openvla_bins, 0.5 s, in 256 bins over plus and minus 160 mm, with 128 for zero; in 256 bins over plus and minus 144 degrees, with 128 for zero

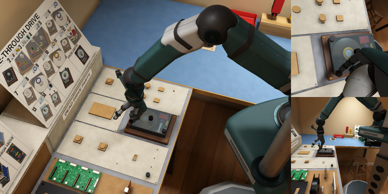R -74 81 1284, -57 65 51, 76 17 63, 50, tips 15 3 125, 15 91 125, 6 44 74. Base. Camera 1145, 0 -62 -79

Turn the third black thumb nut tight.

135 127 129 128 129 129 118 128 128 128 128 128 128 128 128 128 128 128 128
